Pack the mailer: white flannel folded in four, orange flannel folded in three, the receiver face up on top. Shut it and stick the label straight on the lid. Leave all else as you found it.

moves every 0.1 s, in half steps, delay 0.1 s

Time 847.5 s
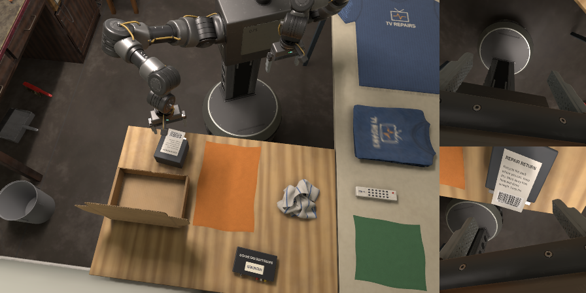C567 R452781389500600500404500473110e415706437 L563753442500600500404500473110e623672468

hold
R500496500 L500498500
R500490500e500490500 L500490500e500490500
R500480500e500480500 L500480500e500480500
R500470500e500470500 L500470500e500470500
R501462502e500464500 L501462502e500464500
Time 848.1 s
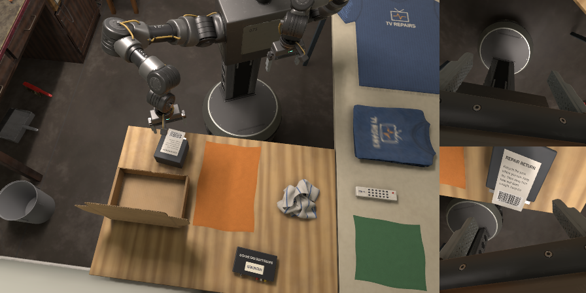C567 R452778389500600500404500473110e415703437 L563751442500600500404500473110e623668468

R501452502e500456500 L501452502e501456502
R500444500e502450501 L500444500e500450506
R500446500e502450501 L500446500e499452504
R500454500e502456499 L501454502e501456502
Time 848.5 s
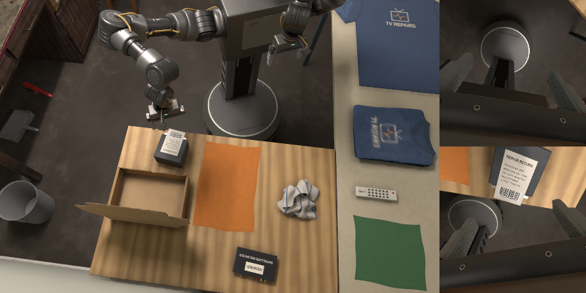C567 R452768389500600500404500473110e415693437 L563740442500600500404500473110e623659469

R502458499e500458500 L500458500e500458500
R502460499e500458500 L502460499e500458500
R500458500e500458500 L500460500e500458500
R501458502e500458500 L501460502e500458500
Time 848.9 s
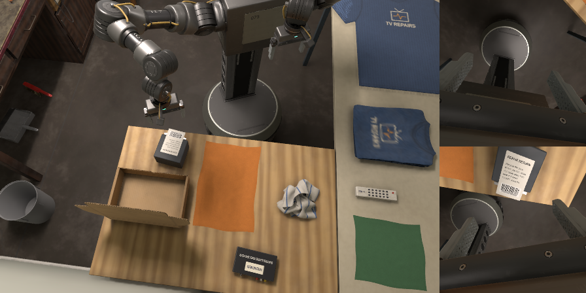C567 R452759389500600500404500473110e415685437 L563732442500600500404500473110e623650469

R501460502e500460500 L500458500e499458498
R500458500e500458500 L500456500e500458500
R500456500e500458500 L500456500e500458500
R500458500e500458500 L500458500e500458500
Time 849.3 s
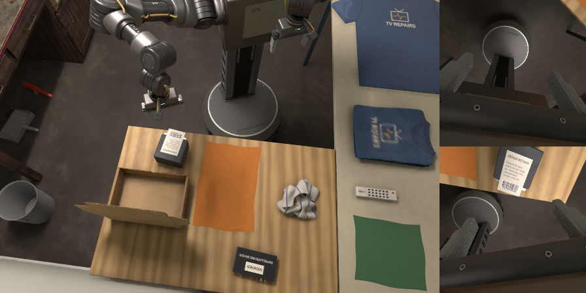C567 R452751389500600500404500473110e415676437 L563723442500600500404500473110e623642469

R500460500e500458500 L501460502e501458498
R500458500e500456500 L501458502e500456500
R500456500e500458500 L500458500e500456500
R500456500e500458500 L502458499e500458500
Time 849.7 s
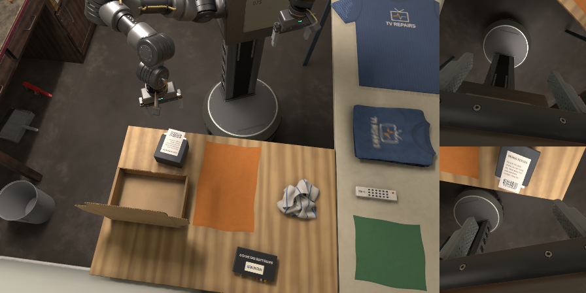C567 R452742389500600500404500473110e415667437 L563714442500600500404500473110e623633469

R500456500e500458500 L502456499e500458500
R502456499e500456500 L500456500e500456500
R502458501e500456500 L500458500e499456498
R501458502e500456500 L501458502e499456498
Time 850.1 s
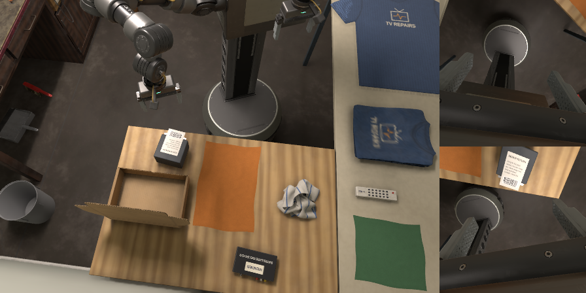C567 R452733389500600500404500473110e415659437 L563706442500600500404500473110e623624469

R500454500e500456500 L500454500e500456500
R500456500e500458500 L500456500e500456500
R500458500e500458500 L500458500e500458500
R500458500e500458500 L501460502e500458500
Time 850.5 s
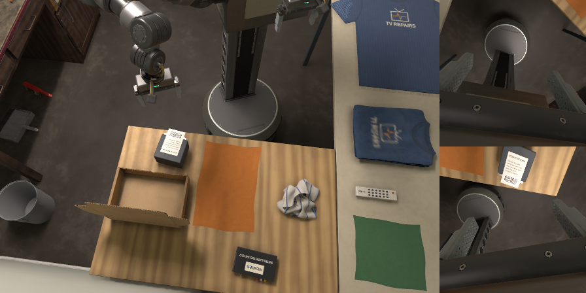C567 R452724389500600500404500473110e415650437 L563697442500600500404500473110e623615469

R500464500e499462498 L501466502e501462496
R501474502e498468499 L500474500e502466491
R500486500 L500484500e500478494
R500494500
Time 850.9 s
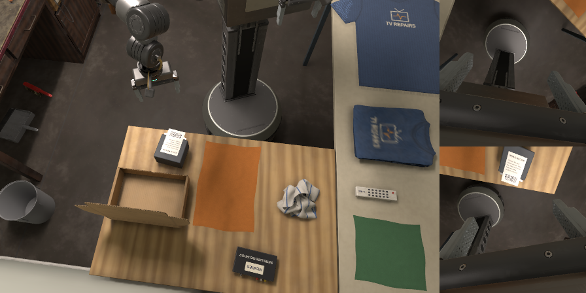C567 R452718389500600500404500473110e415643437 L563690442500600500404500473110e623608468

hold
L502498499
hold
hold
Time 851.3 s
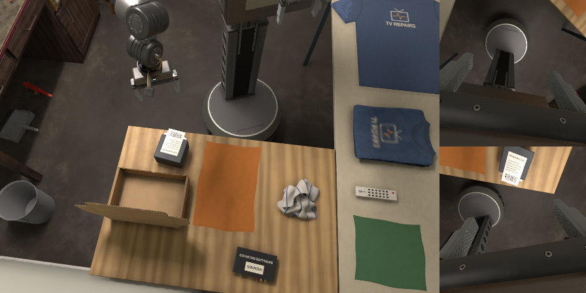C567 R452718389500600500404500473110e415643437 L563690442500600500404500473110e624608468

R513506502500498500460 L505510495500486500460
R528518502499494498460 L511524487501470502460
R551532502498488499460 L523546477499446504460
R571544502498484499460 L532562466499424504460
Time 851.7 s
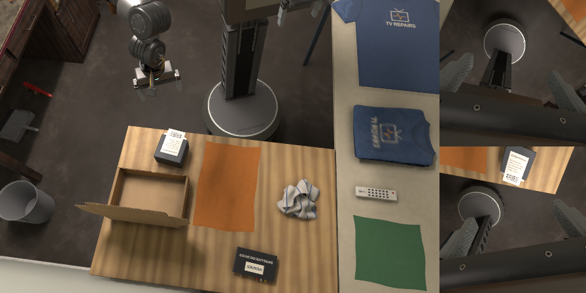C567 R455720389501600500404501471099e416644435 L564693441499600500408499460096e626612464

R593554507497480497460 L540578457499404504460
R602560508497478497460e538518443 L543586454502396506460
R602562508496476495465e544528435 L541588455502392508468e542564451
R604564508496476495500e552530429 L541590455504388507500e543568452
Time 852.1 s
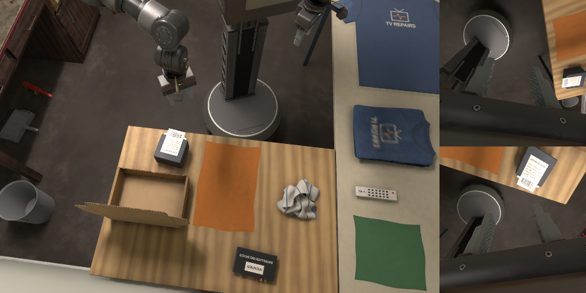C567 R473731391502600498410501457041e424647423 L572709432496600499454497411038e634624453

R602562508495476495500e559534429 L541588455504388507500e541570455
R605564510495476495500e567538429 L541590455506388507500e542576459
R605564510496476495500 L544590456509390508500e541580463
R605564510496476495500 L544588456510390507500e541582468
